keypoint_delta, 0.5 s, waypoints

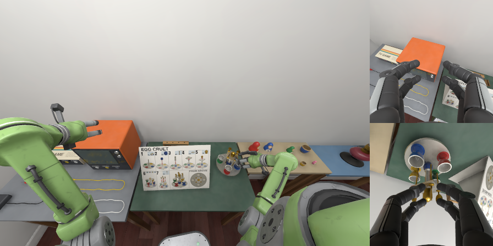R 343 693 401, -41 77 49, -77 0 -64, 21, tips 18 -19 146, 18 19 146, -18 19 146, -18 -19 146. L -388 357 336, -23 64 73, 95 0 30, 46, tips 18 31 146, 18 -32 146, -18 -31 147, -18 31 146. Base. Camera 1660, 0 69 72, 100 0 0

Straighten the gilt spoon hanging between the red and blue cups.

R502515499500501500500501499i500500500m500500500r500500500 L500500500496500498505500501i500500500m500500500r500500500 B500500500
